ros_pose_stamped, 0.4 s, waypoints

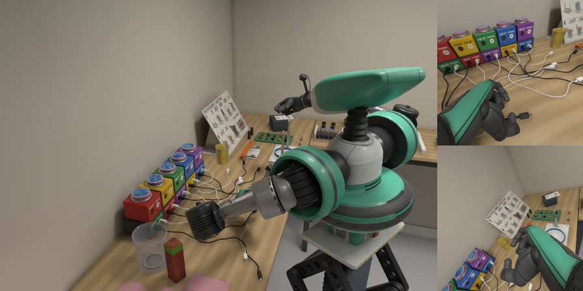R 552 -243 361, 51 72 -47, 76 -63 -17, 16, tips 17 25 107, 17 69 108, 7 44 74, -10 40 66, -21 39 60. L 407 40 56, 20 -42 -89, -88 -48 3, 15, tips 18 -26 106, 17 -68 108, 6 -43 74, -10 -40 66, -21 -39 60. Base. Camera -451 842 895, 72 -54 -43, -62 -79 -4
right_pose: {position: {x: 0.5516, y: -0.2429, z: 0.3609}, orientation: {x: -0.794, y: -0.323, z: -0.432, w: 0.280}}
right_gripper: {position: 0.0160}
right_thumb: {thumb_x: 0.0174, thumb_y: 0.0253, thumb_z: 0.1066}
right_index: {index_x: 0.0172, index_y: 0.0685, index_z: 0.1078}
right_middle: {middle_x: 0.0066, middle_y: 0.0440, middle_z: 0.0743}
right_ring: {ring_x: -0.0099, ring_y: 0.0402, ring_z: 0.0661}
right_little: {little_x: -0.0214, little_y: 0.0393, little_z: 0.0599}
left_pose: {position: {x: 0.4070, y: 0.0404, z: 0.0558}, orientation: {x: 0.836, y: -0.494, z: 0.197, w: 0.136}}
left_gripper: {position: 0.0147}
left_thumb: {thumb_x: 0.0175, thumb_y: -0.0258, thumb_z: 0.1060}
left_index: {index_x: 0.0173, index_y: -0.0680, index_z: 0.1077}
left_middle: {middle_x: 0.0063, middle_y: -0.0431, middle_z: 0.0741}
left_ring: {ring_x: -0.0102, ring_y: -0.0400, ring_z: 0.0660}
left_little: {little_x: -0.0215, little_y: -0.0387, little_z: 0.0598}
base: {forward: 0.0000, left: 0.0000, turn_left: 0.000}

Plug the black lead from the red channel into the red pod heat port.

right_pose: {position: {x: 0.5517, y: -0.2426, z: 0.3612}, orientation: {x: -0.794, y: -0.323, z: -0.432, w: 0.279}}
right_gripper: {position: 0.0161}
right_thumb: {thumb_x: 0.0174, thumb_y: 0.0251, thumb_z: 0.1066}
right_middle: {middle_x: 0.0066, middle_y: 0.0440, middle_z: 0.0744}
right_ring: {ring_x: -0.0099, ring_y: 0.0402, ring_z: 0.0662}
right_little: {little_x: -0.0212, little_y: 0.0393, little_z: 0.0600}
left_pose: {position: {x: 0.4017, y: 0.0332, z: 0.0135}, orientation: {x: 0.799, y: -0.552, z: 0.194, w: 0.138}}
left_gripper: {position: 0.0146}
left_thumb: {thumb_x: 0.0174, thumb_y: -0.0256, thumb_z: 0.1060}
left_middle: {middle_x: 0.0063, middle_y: -0.0433, middle_z: 0.0734}
left_ring: {ring_x: -0.0102, ring_y: -0.0399, ring_z: 0.0660}
left_little: {little_x: -0.0212, little_y: -0.0388, little_z: 0.0598}
